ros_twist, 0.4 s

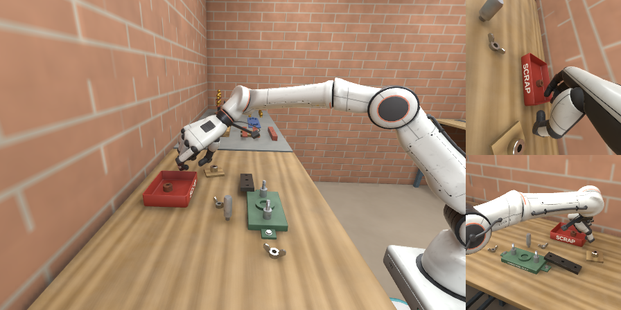R 846 -144 905, 41 -21 -89, 55 83 6, 26, tips 23 33 155, 24 99 157, 9 62 105, -14 57 93, -30 56 85. Base. Camera 592 552 1223, 15 -93 -35, -99 -16 2

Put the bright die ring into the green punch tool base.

twist: {linear: {x: -0.111, y: -0.158, z: 0.003}, angular: {x: 0.00, y: 0.05, z: -0.28}}
gripper: {position: 0.026}
thumb: {thumb_x: 0.000, thumb_y: 0.000, thumb_z: 0.000}
index: {index_x: 0.000, index_y: 0.000, index_z: 0.000}
middle: {middle_x: 0.000, middle_y: 0.000, middle_z: 0.000}
ring: {ring_x: 0.000, ring_y: 0.000, ring_z: 0.000}
little: {little_x: 0.000, little_y: 0.000, little_z: 0.000}
cmd_vel: {linear: {x: 0.000, y: 0.000}, angular: {z: 0.000}}
